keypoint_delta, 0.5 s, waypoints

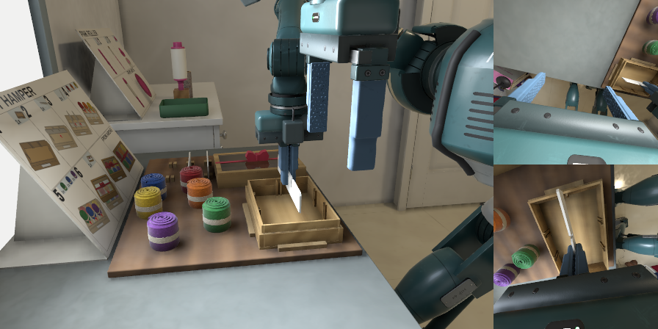R 68 263 646, 0 100 2, 99 -1 11, 2. L 83 103 356, 0 100 0, -13 0 99, 110. Base. Camera 357, -1 34 94, 100 3 0

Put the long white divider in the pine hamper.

R501518497503500501494500500 L500500500 B500500500
